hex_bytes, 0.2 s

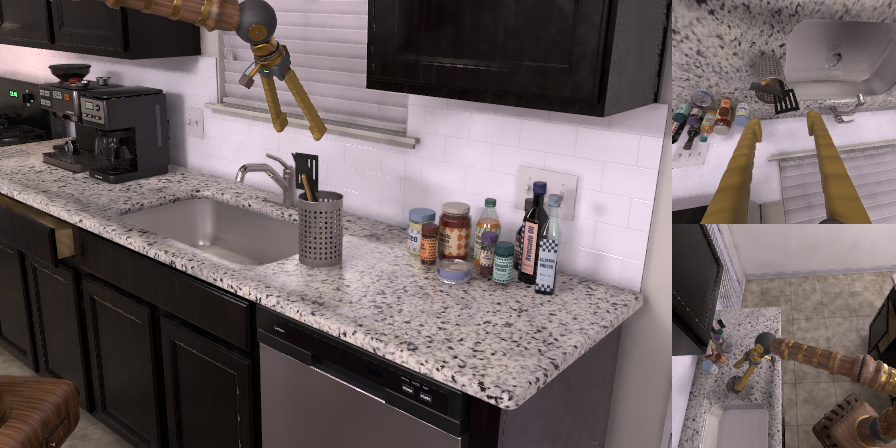R -87 316 1750, 27 81 52, -84 -7 54, 94. Camera 684, 0 31 95, 100 -1 0

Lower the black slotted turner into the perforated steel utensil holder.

7F28067B1800800800542
